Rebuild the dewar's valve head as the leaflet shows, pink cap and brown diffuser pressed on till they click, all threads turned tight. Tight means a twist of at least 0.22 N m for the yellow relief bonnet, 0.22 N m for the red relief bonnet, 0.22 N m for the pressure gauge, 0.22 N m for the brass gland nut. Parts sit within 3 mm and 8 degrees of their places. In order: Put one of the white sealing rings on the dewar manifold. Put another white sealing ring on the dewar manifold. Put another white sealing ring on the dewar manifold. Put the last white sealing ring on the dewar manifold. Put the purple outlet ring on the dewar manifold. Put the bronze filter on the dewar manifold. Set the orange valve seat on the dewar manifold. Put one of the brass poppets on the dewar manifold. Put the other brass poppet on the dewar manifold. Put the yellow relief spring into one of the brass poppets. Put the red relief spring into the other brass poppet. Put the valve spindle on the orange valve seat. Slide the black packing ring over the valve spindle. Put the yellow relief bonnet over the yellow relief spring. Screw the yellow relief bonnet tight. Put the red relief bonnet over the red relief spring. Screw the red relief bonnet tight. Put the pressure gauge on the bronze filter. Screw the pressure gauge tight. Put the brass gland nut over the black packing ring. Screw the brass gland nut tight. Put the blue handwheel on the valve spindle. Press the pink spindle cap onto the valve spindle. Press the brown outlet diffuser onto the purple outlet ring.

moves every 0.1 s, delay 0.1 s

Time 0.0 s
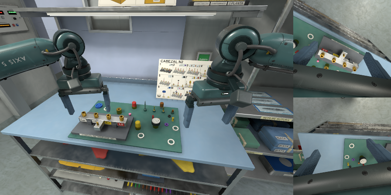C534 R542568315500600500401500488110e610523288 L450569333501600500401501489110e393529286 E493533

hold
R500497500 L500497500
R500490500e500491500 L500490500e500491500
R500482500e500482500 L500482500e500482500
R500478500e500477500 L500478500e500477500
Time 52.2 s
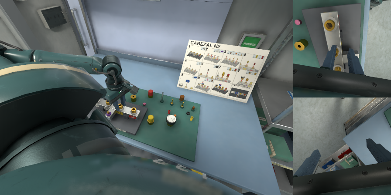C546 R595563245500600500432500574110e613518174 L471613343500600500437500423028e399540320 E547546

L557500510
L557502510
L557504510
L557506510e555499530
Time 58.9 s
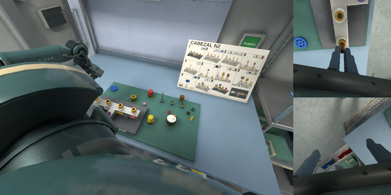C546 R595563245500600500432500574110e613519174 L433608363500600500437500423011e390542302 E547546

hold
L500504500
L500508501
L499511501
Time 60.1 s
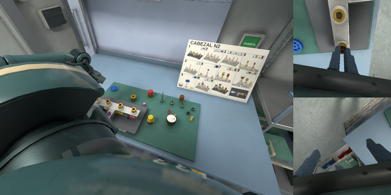C546 R595563245500600500432500574110e613519174 L433616363500600500437500422011e391542304 E547546

L500501500
L500500500500500500511
L500499500
hold
hold
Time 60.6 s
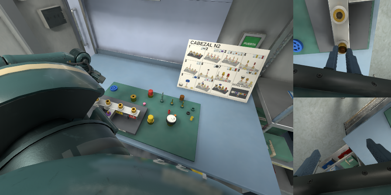C546 R595563245500600500432500574110e613519174 L433616363500600500437500422022e391541304 E547546

L501499500
L502493500500497500500
L507488499500494500506e501503501
L520488497500491500500e502504505
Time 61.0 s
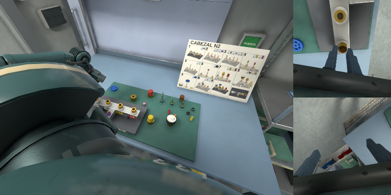C546 R595563245500600500432500574110e613519174 L434614363500600500439500421026e391541304 E547546

L534493496500489500500
L546498494500487500500
L552500493500487500500
L554501493500487500500
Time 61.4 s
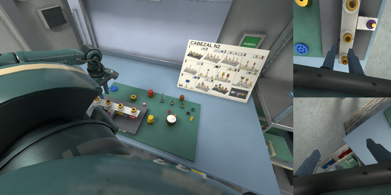C546 R595563245500600500432500574110e613519174 L449612361500600500453500412028e393542310 E547546

L553502493500486500500
L553503493500486499500
L554504493501487499500
L554506493501487500500
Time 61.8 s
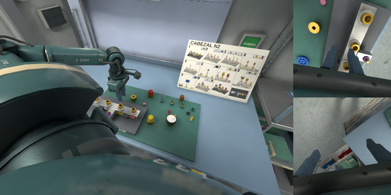C546 R595563245500600500432500574110e613519174 L471612357500600500471500404028e403541325 E547546

L553507493500487500500
L553509493500486499500
L553509493500486499500
L552510493500487499500e549499527
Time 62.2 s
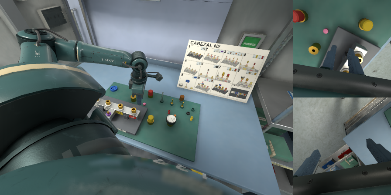C546 R595563245500600500432501574110e613519174 L493616354500600500489500401028e420541340 E547546

L553510493501487500500e552497524
L553509493501487500500
L552509492500487499500
L552509492500486499500
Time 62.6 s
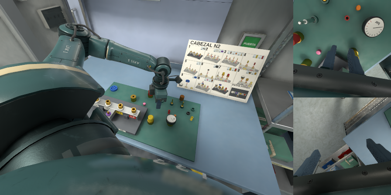C546 R595563245500600499432500574110e613519174 L515619351499600500508500400028e442540350 E547546

L549511493500487500500
L541514494501490500500
L529517496501493499500
L516517498500496499500
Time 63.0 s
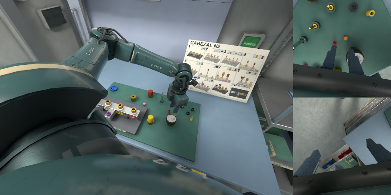C546 R595563245500600500432500574110e613519174 L534625348499600500525500403028e463544353 E547546

L506514500
L501508500
L499503500
hold
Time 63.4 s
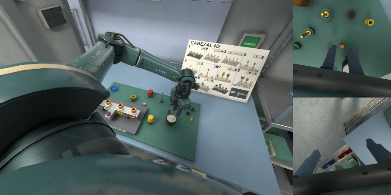C546 R595563245500600500432500574110e613519174 L537630348500600500527500404028e468547352 E547546

hold
L500505500
L500510500
L500513500
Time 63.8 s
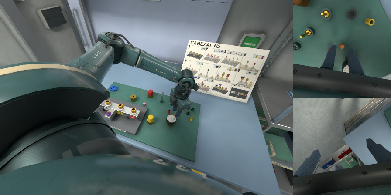C546 R595563245500600500432500574110e613519174 L537631348500600500527500404028e468547352 E547546

L500513500
L500511500
L500508500
L500504500
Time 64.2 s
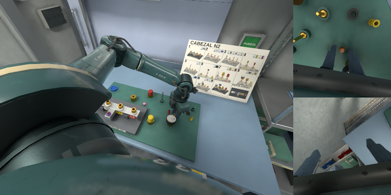C546 R595563245500600500432500574110e613519174 L537636348500600500527500404028e469550352 E547546

hold
L500500500
L500500500500500500481
hold
hold
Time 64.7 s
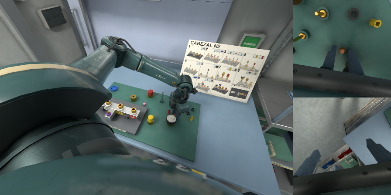C546 R595563245500600500432500574110e613519174 L537637348500600500527500404022e469550352 E547546

hold
hold
hold
L500495500500500500497
L500488500500500500497e499492501
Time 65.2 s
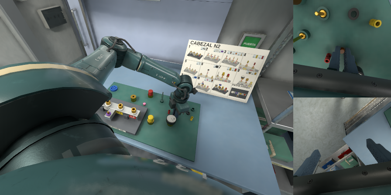C546 R595563245500600500432500574110e613519174 L537636348500600500527500404011e469550352 E547546

L500478500500501500500e495486502
L498469501500505500500
L488468501500509500500
L474474503500513500500
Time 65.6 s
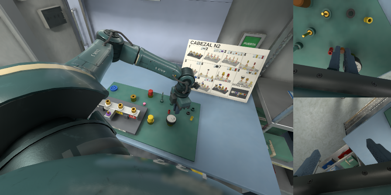C546 R595563245500600500432500574110e613519174 L536626348500600500522500403011e467545352 E547546

L459483504500515500500
L450487505499516501500
L447490504499517501500
L446490505500517501500
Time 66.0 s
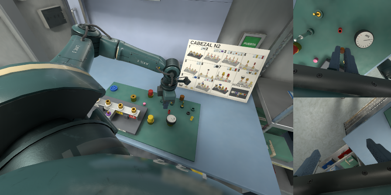C546 R595563245500600500432500574110e613519174 L519619350500600500501500400011e450541352 E547546

L446490505500516500500
L446490505499516500500
L445490505499517501500
L445491504500517501500
